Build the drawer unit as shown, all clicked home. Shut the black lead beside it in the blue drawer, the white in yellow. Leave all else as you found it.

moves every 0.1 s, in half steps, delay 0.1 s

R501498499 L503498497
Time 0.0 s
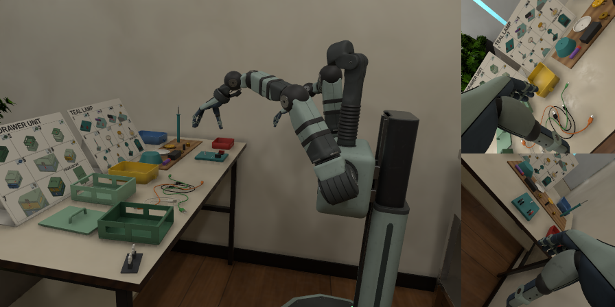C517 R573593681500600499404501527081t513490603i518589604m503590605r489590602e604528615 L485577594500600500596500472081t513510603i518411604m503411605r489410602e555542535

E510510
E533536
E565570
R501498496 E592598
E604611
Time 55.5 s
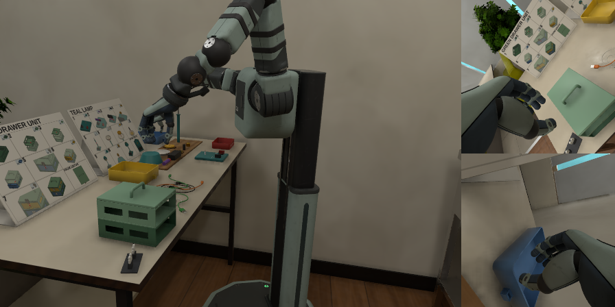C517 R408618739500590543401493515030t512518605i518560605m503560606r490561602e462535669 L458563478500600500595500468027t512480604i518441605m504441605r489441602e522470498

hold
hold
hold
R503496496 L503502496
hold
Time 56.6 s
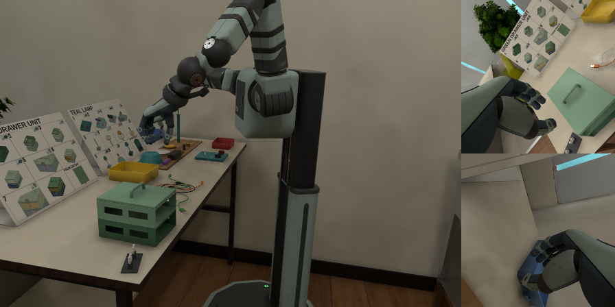C517 R408618739500590543401493514030t512518605i518560605m503560606r490561602e461535668 L458564478500600500595500468027t512480604i518441605m504441605r489441602e521470497

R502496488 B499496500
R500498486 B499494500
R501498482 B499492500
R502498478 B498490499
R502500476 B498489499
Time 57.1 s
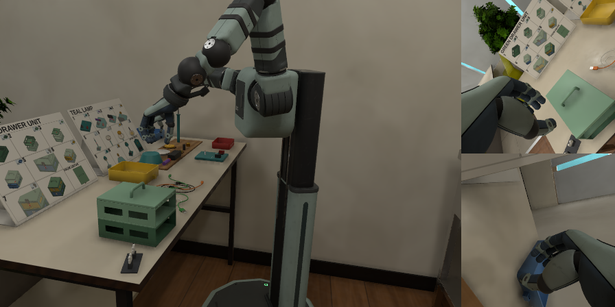C517 R408618738500590543401493514030t512518605i518560605m503560606r490561602e460533669 L458564481500600500595500468027t512480604i518441605m504441605r489441602e521470500

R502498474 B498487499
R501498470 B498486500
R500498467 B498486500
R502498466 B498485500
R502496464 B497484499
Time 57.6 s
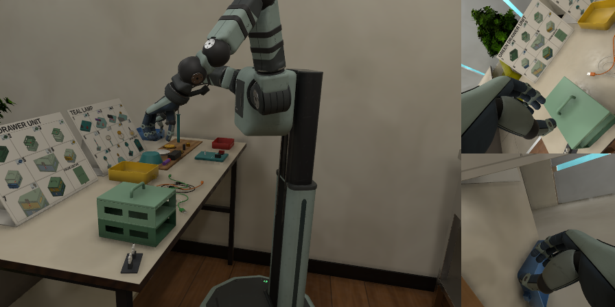C517 R408618738500590543401493515030t512518605i518560605m503560606r490561602e457529671 L458564488500600500595500468027t512480604i518441605m504441605r489441602e521470507

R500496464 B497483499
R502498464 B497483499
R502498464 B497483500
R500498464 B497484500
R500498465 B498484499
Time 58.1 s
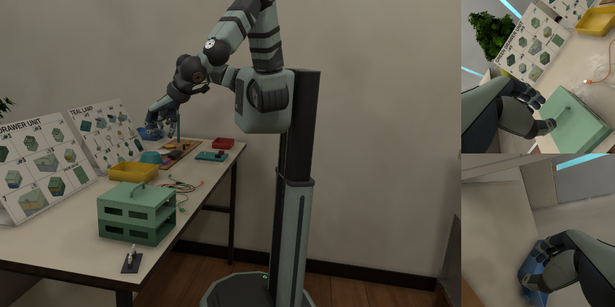C517 R408618738500590543401493515030t512518605i518560605m503560606r490561602e454524675 L458564498500600500595500468027t512480604i518441605m504441605r489441602e521470517

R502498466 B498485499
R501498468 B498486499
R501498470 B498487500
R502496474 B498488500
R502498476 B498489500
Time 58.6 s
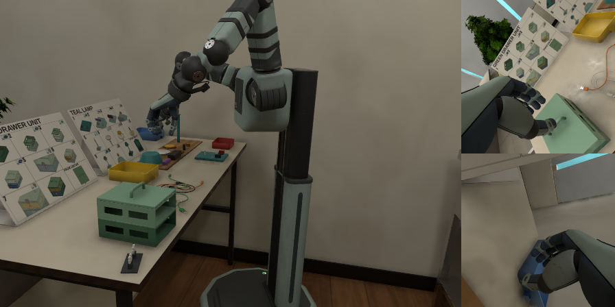C517 R408618738500590543401493515030t512518605i518560605m503560606r490561602e453521677 L457564505500600500595500468027t512480604i518441605m504441605r489441602e521470524

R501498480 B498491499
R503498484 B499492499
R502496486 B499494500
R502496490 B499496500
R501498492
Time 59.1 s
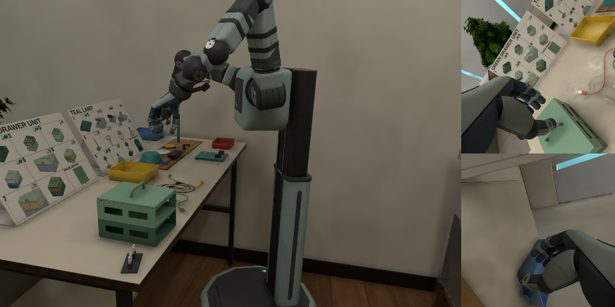C517 R408618738500590543401493515030t512518605i518560605m503560606r490561602e452520679 L457564510500600500595500467027t512480604i518441605m504441605r489441602e521470529

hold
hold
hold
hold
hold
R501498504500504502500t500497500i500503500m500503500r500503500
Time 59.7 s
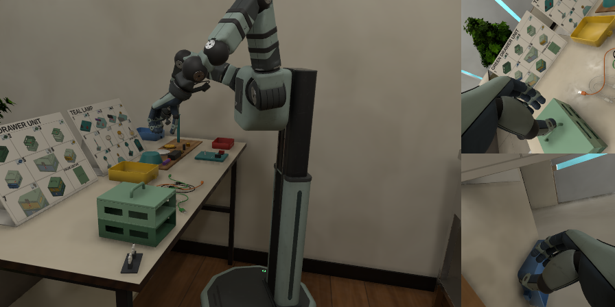C517 R408618738500590543401493515030t512518605i518560605m503560606r490561602e452520678 L457564509500600500595500467027t512480604i518441605m504441605r489441602e521470529

R498498510500510502500t500495500i500505500m500505500r500505500
R495500519499518504500
R491502527497526506500i500503500
R491502533497532508500
R490502535497534508500
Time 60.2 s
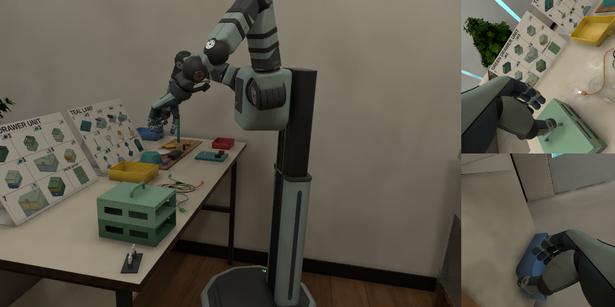C517 R407618742503591542404491527039t512513605i518565605m503565606r490566602e452521680 L457564509500600500595500467027t512480604i518441605m504441605r489441602e521470529

R490502537497534508500
R488502537497534508500
R488502537497534508500
R490502537499534508500
R490502535499532508500
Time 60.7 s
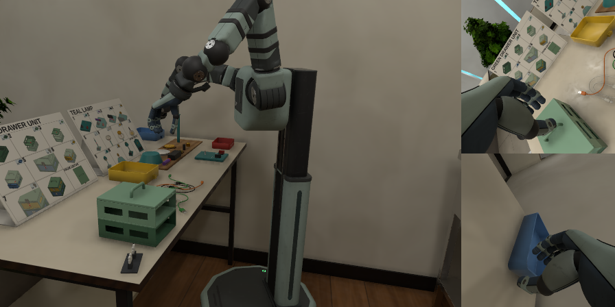C517 R403620751509593537418486556040t512513605i518566605m503565606r490566602e452528683 L457564509500600500595500467027t512480604i518441605m504441605r489441602e521470529

R491502531499530506500
R494500523499522504500
R498498514499514504500
hold
hold
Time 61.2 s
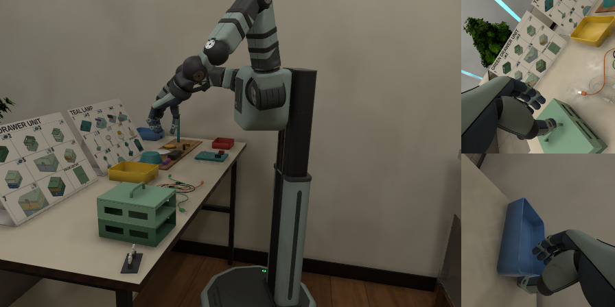C517 R401621759513594533435483574040t512513605i518566605m503565606r490566602e453536686 L457564510500600500595500467027t512480604i518441605m504441605r489441602e521470529

R502498498500500500500
hold
hold
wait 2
R502506498
R502516498
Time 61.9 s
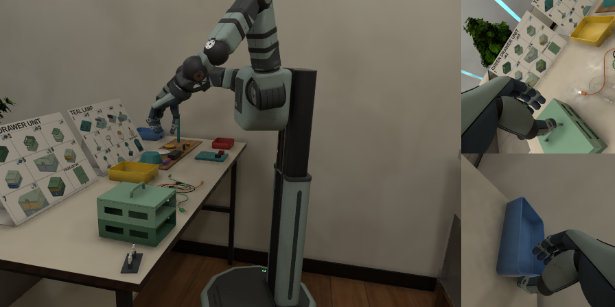C517 R401621759513594532435483574040t512513605i518566605m503565606r490566602e453536686 L457564509500600500595500467027t512480604i518441605m504441605r489441602e521470529

R504530499
R505540497
R506542491
R505534485498498502500
R503520472493494505500
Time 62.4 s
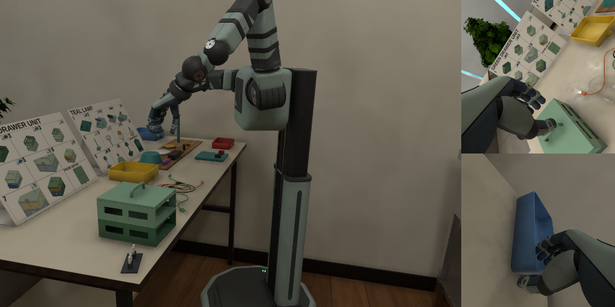C517 R402630758513594532435484574040t512513605i518566605m503565606r490566602e453545686 L457564510500600500595500467027t512480604i518441605m504441605r489441602e521470529

R505506460491492507500
R504498450489490506500
R503496448489488506500
R503498448489488506500
R505498448489490508500
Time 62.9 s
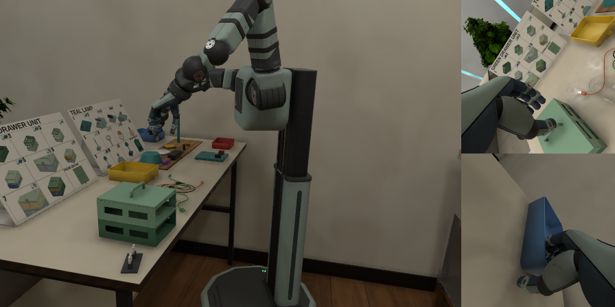C517 R402632746505597525429486569040t512513605i518566605m503565606r490566602e452536684 L458564509500600500595500467027t512480604i518441605m504441605r489441602e521470529

R504498450489490508500
R502496450489488506500
R502496450489488506500
R503496448489488506500
R505498448489490506500
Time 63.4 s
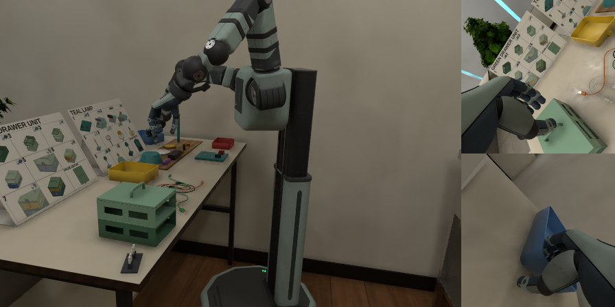C517 R402632734498599516424488564040t512513605i518566605m503565606r490566602e452530684 L457564509500600500595500467027t512480604i518441605m504441605r489441602e521470529

R502498450489490506500
R503498460491492507500
R503498472493494505500
R502498486496496501500
R503498496
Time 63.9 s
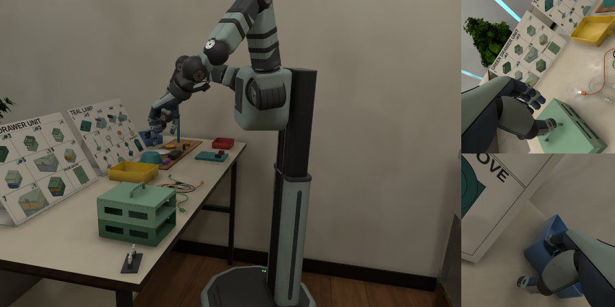C517 R402632722492599507419489558040t512513605i518566605m503565606r490566602e453526683 L457564509500600500595500467027t512480604i518441605m504441605r489441602e521470529

hold
hold
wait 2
R502500500
hold
hold
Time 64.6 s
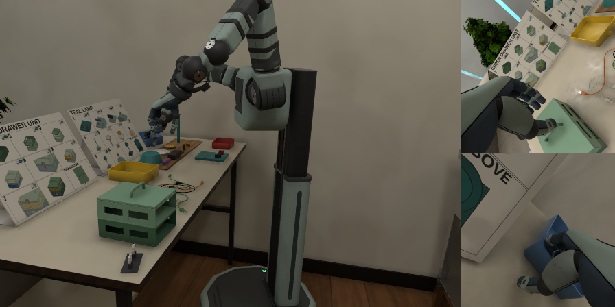C517 R402632722492599506419490558040t512513605i518566605m503565606r490566602e453526684 L457564509500600500595500467027t512480604i518441605m504441605r489441602e521470529

hold
R505498507500498502500t500503500i500497500m500497500r500497500
R508500515500496500500t501506499m500498499
R512502528500492500500t500502500i500499500m500498500r500499500
R513502535500488500500t500503500i500498500m500499500r500499500
R516504539500488500500t500499500i500499500
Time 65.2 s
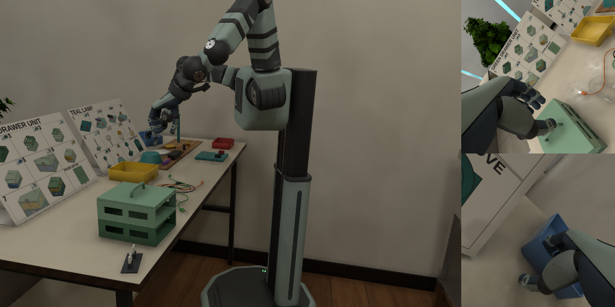C517 R403633725492599506417490555034t513517604i518563605m503563605r490563602e454527686 L457564509500600500595500467027t512480604i518441605m504441605r489441602e521470529

R516504537500490500500
R513502531500492500500t500499500
R509500520500494500500
R507500509
R504498503500498502500
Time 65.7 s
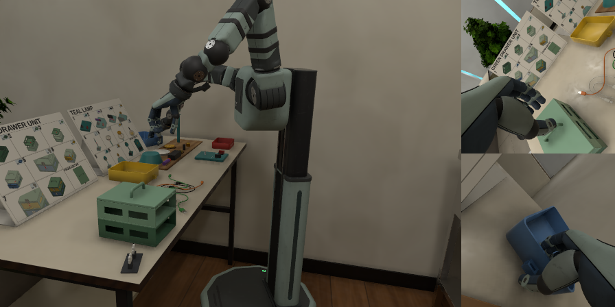C517 R406634734491600505413490548034t512516604i518563605m503562605r490563602e457530692 L457564510500600500595500467027t512480604i518441605m504441605r489441602e521470529

hold
hold
R502498498t500501500i500498500m500498500r500498500
Rt500505500i500495500m500495500r500495500
Ri500495500m500495500r500495500
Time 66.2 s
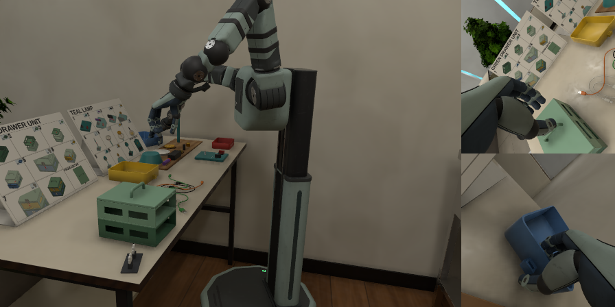C517 R406634735491599505413489547032t513517604i518562605m503561605r490562602e457530692 L457564509500600500595500467027t512480604i518441605m504441605r489441602e521470529

Rt500504500i500495500m500495500r500495500
Rt500504500i500495500m500495500r500495500
Rt500504500i500495500m500495500r500495500
Rt500504500i500495500m500495500r500495500
Rt500504500i500494500m500495500r500495500
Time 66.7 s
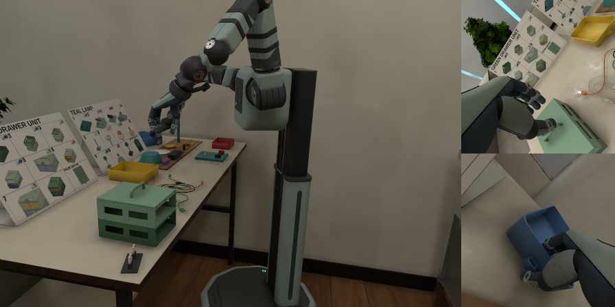C517 R406634735491599505413489548018t513523604i518553605m503553605r490554602e457531692 L457564509500600500595500467027t512480604i518441605m504441605r489441602e521470529

Rt500504500i500494500m500495500r500495500
Rt500499500i500499500m500494500r500495500
Rt500499500m500494500r500494500
Rt500503499i500496499m500499499r500494500
Rt501512497i500493498m500499498
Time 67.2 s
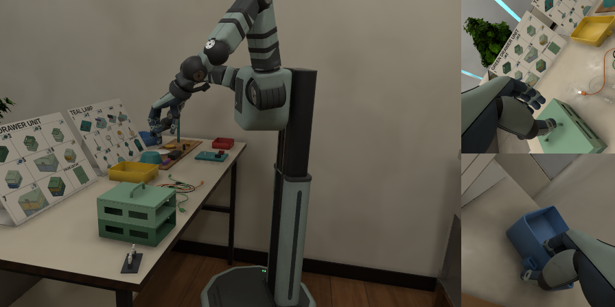C517 R406634735491599505413489548013t513523605i518550606m503546606r490546603e457530692 L457564509500600500595500467027t512480604i518441605m504441605r489441602e521470529

Rt501518495i499490497m500498498
Rt502522493i499488496m500496498r500496498
Rt501520493
Ri500488495m500495498r501495498
hold
hold
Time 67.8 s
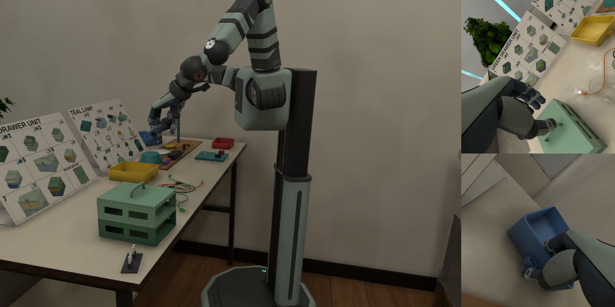C517 R406634735491599505413490547010t513525604i518549606m503547605r489544603e457530692 L457564509500600500595500467027t512480604i518441605m504441605r489441602e521470529

R502490498
R502482498
R502466498
R502450498
R502434498
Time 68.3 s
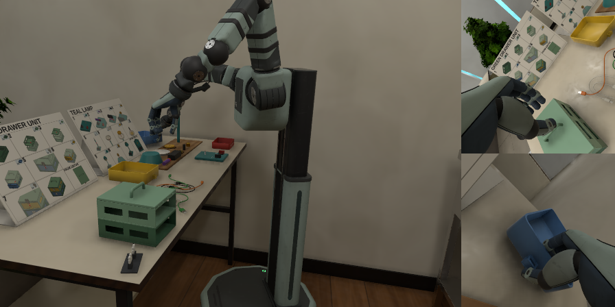C517 R406629735491599505413490548010t514526604i518549606m503547605r489544603e457527692 L457564510500600500595500467027t512480604i518441605m504441605r489441602e521470529

R505424497
R510422489
R520430479
R532442467502496500500
R544456457
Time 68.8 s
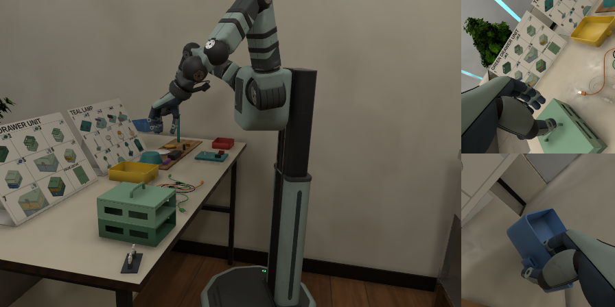C517 R408612732490599505413489547010t514526604i518549606m503547605r489544603e461511689 L457564510500600500595500467027t512480604i518441605m504441605r489441602e521470529

R554470446500494500500t499519493i499487495m501496498r501495497
R559480437500494500500
R564484434500494500500
R562486431500494500500
R560486431500492500500
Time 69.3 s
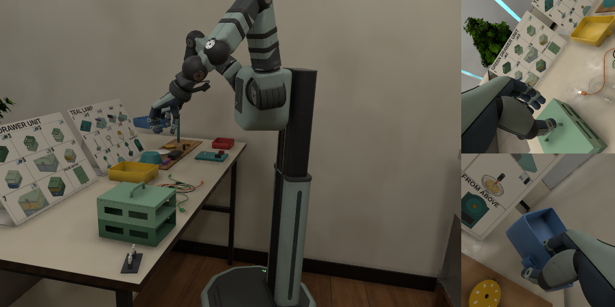C517 R423605716490599505410489542010t514525604i519549606m504547605r490544602e465498682 L457564509500600500595500467027t512480604i518441605m504441605r489441602e521470529

R555488426500488500500
R544490420500484500500
R532492414500482500500
R518496404500476500500
R507498396500470500500
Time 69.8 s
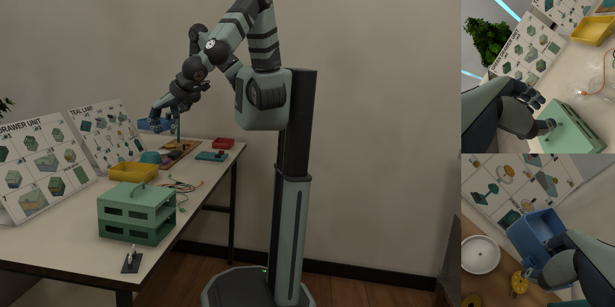C517 R434603696490599504405489530010t514525604i519549606m504547605r490544602e468491677 L458564509500600500595500467027t512480604i518441605m504441605r489441602e521470529

R500498392498468502500e488498464
R498500390498468502500e485500457
R496500390500466502500e484502451
R496500390500466502500e487502445
R496498390500466502500e488502439
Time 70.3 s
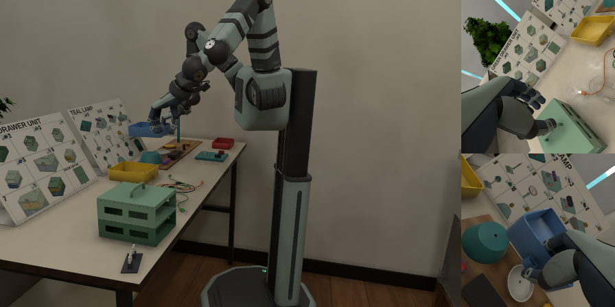C517 R433603664488599500401488498010t514525604i519549606m504547605r490544602e465490663 L457564509500600500595500467027t512480604i518441605m504441605r489441602e521470529

R498500390500466502500
R496498390500466502500
R496498390498468502500
R496498392500468502500
R497500394500468502500
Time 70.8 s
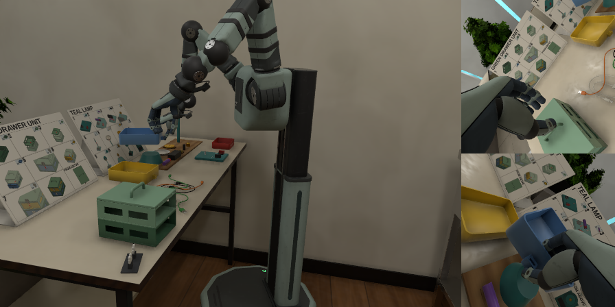C517 R431603635488599496406487469010t514525604i519549606m504547605r490544602e464490644 L457564509500600500595500467027t512480604i518441605m504441605r489441602e521470529

R499500409500472502500
R498498427498478502500t498519494i498487495m500497499
R498498451498484502500
R499498467500488500500
R503498484500494500500
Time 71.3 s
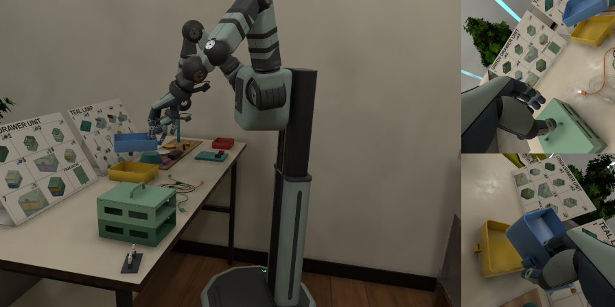C517 R431603617488599494413487452010t513525605i518549606m503547605r490544602e467491633 L458564509500600500595500467027t512480604i518441605m504441605r489441602e521470529

R501498496
hold
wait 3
R501498504
hold
R501500504
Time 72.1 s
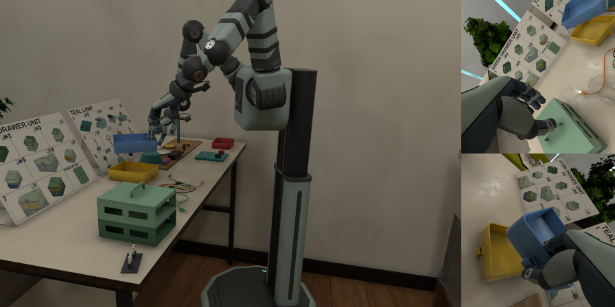C517 R430603617488599493414486451010t513525605i518549606m503547605r490544602e467491633 L458564509500600500595500467027t512480604i518441605m504441605r489441602e521470529

hold
hold
hold
B499501499
B497505496
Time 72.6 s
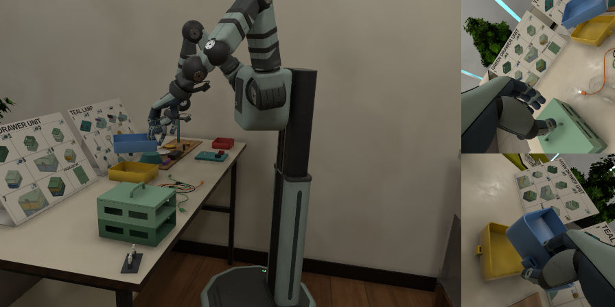C517 R430603617488599493414487451010t513525605i518549606m503547605r490544602e467491633 L457564509500600500595500467027t512480604i518441605m504441605r489441602e521470529

B494510492
B491516488
B488521484
B485526480
B482531476
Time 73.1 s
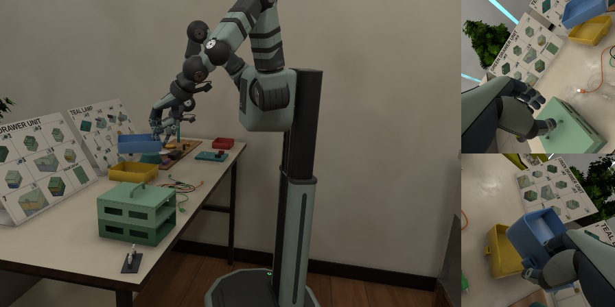C517 R438603615488599494411486455010t513525605i518549606m503547605r490544602e475491629 L459564506500600500593500463027t512480604i518441605m504441605r489441602e524469522

B479537472
B477541469
B475545466
B473549463
B471553460
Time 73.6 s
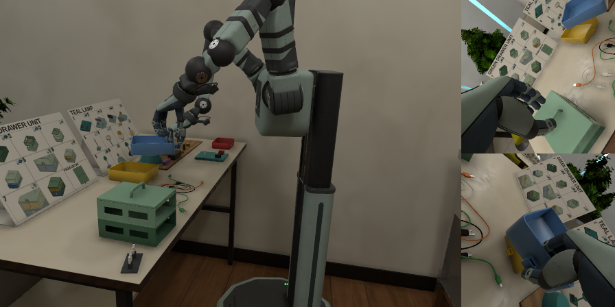C517 R453603608487599495407486465010t513525605i518549606m503547605r490544602e489491620 L463564497500600500589500453027t512480604i518441605m504441605r489441602e528469509

B469557457
B467560454
B466562453
B466563452
B465565451
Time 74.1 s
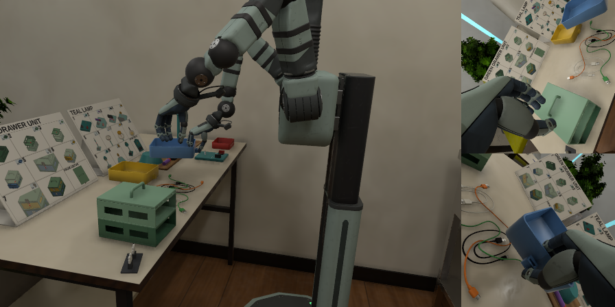C517 R476603594487599497403486480010t513525605i518549606m503547605r490544602e512491600 L468564483500600500580500440027t512480604i518441605m504441605r489441602e533470485

R500498500 B465566450
B464567449
B464568449
B464567450
B464566450
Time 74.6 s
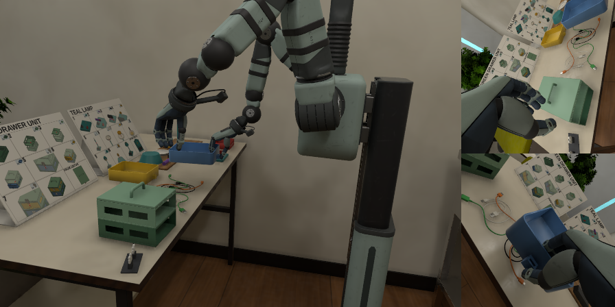C517 R498603575486599500401486498010t513525605i518549606m503547605r490544602e535491574 L470564467500600500567500426027t512480604i518441605m504441605r489441602e534470457

B465564451
B466563452
B467560454
B468558456
B470555458
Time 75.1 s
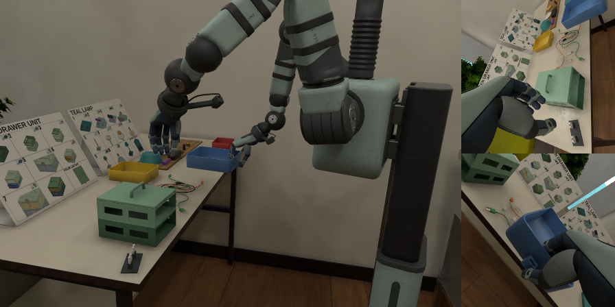C517 R516603550487599503402486517010t513525605i518549606m503547605r490544602e555491540 L469564450500600500552500415027t512480604i518441605m504441605r489441602e529470425

B472552461
B474548464
B476543467
B478538471
B481534474
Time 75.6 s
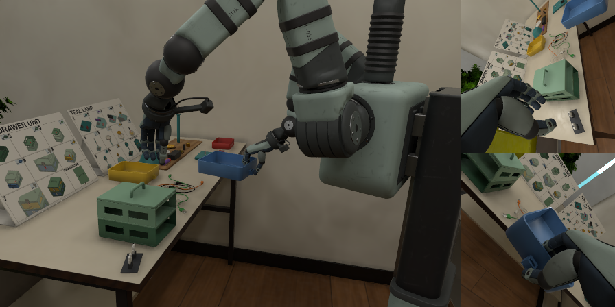C517 R525603533487599504405486529010t513525605i518549606m503547605r490544602e561491521 L466564439500600500542500409027t512480604i518441605m504441605r489441602e524470409

B484529478
B487523482
B489518486
B492513490
B495508494
